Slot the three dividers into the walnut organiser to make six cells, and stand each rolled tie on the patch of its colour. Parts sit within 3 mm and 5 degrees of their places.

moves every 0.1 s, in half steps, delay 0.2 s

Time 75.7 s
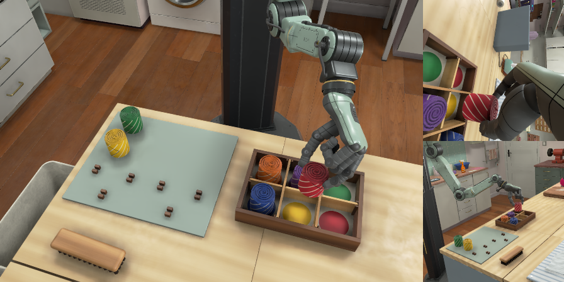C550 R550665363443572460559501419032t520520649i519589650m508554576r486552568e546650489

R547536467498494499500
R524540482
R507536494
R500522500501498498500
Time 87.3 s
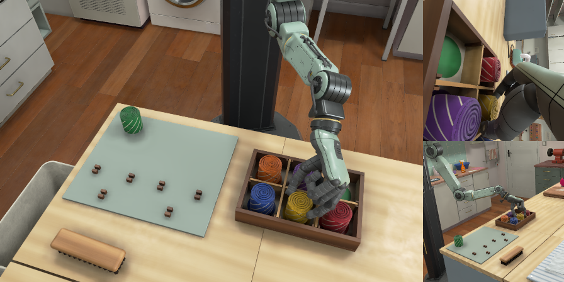C550 R543686360440572464551500414034t519519649i519590650m508554576r486552567e545650490

Ri500501500
Rt500497500i500503500
Rt501497500
Rt500498500m500500501r500499501
R500496500i500502500m500499506r500498506
R500484500t500497500i500505500m500498509r500497508
R497468501t500495500i500508500m500498509r500497508
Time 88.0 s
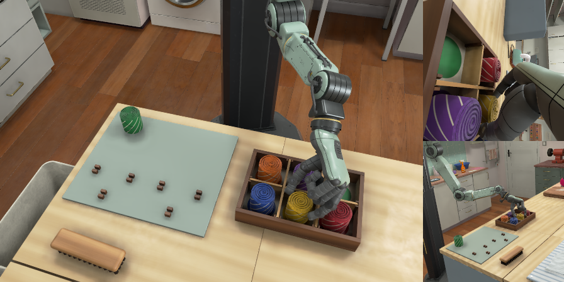C550 R543686360440572464551500414039t519516649i519594650m508554576r486551568e545650490

R487450509500502500500m500500507r500499506
R471440519500504500500m500500505r500500504
R448452535500506500500
R429472548501510498500
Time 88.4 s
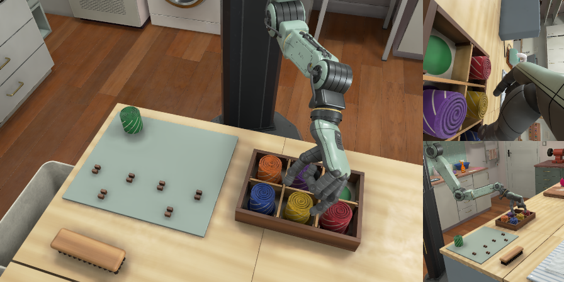C550 R541678362440572465550499414047t519511649i519601650m508553587r486548578e545650490

R419488555500512500500r500500501
R416494555500512500500
R414500556502512501500
R414500556502512501500
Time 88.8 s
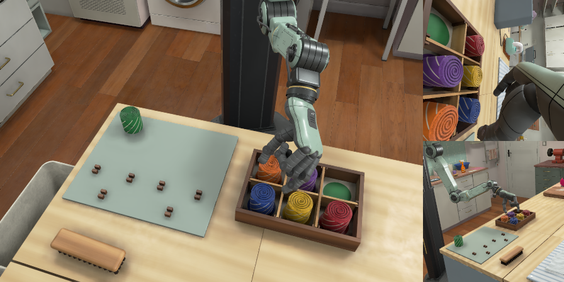C550 R525672373438572468544499410047t519511649i519602650m508552589r486549579e541653497

R415502557502512501500
R414502559502512501500
R414500556500512500500
R414500556500512500500
